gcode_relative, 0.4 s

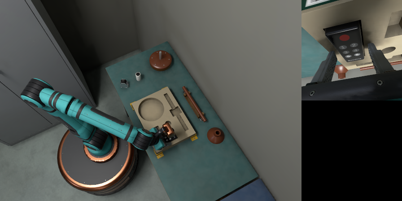R 457 -282 913, 58 1 -82, -2 100 -1, 61. Camera 276 -624 2209, 14 41 -90, 91 -42 -5

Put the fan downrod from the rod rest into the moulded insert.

G91 G1 X-1.9 Y4.3 Z21.9
